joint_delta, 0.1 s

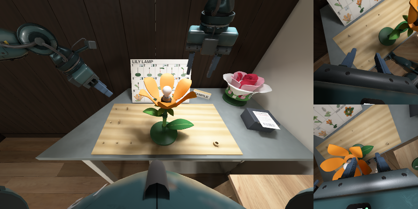R joints 145 28 -124 98 -53 81 71, 447 -141 361, 16 -4 -99, -30 -95 -1, 55. L joints 131 60 -119 113 -68 62 -3, 462 205 278, 30 -36 -89, -77 -64 0, 55. Torso joints 428. Base. Head 0 42. Camera 113 0 513, 74 0 -67, 0 -100 0

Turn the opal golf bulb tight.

R495627510581405456261500 L500499500500499500501500 B500500500
